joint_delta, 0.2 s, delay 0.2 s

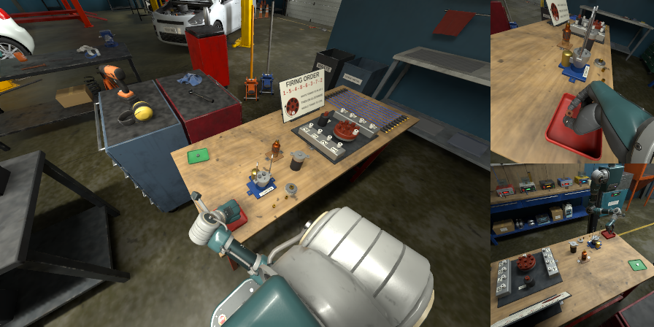R joints -10 2 -22 115 -46 -100 115, 398 -170 892, 41 -5 -91, -9 -100 1, 6, tips 16 30 124, 16 58 126, 7 44 67, -10 42 59, -22 41 54. Torso joints 836. Base. Head -38 50. Camera 112 -50 1553, 51 -39 -77, -62 -79 0

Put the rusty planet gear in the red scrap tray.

R487501508454507549539494t501505499i501495499m500500500r500500500l500500500 B500500500 E501500
